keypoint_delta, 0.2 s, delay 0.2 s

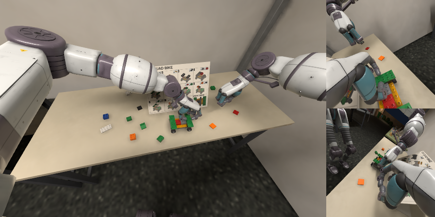R 347 477 428, 0 100 1, -99 0 -16, 0, tips 23 52 131, 34 62 133, 9 55 81. L 153 548 364, 0 99 -17, -99 -2 -13, 14, tips 25 -34 134, 27 -80 135, 9 -56 78. Base. Head 6 51. Camera 604, 0 77 63, 100 0 0

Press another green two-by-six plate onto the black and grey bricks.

R500500500t500497501i495505502m500500501 L500501500495500499504500500t500501500i501500500m500500500 B500500500
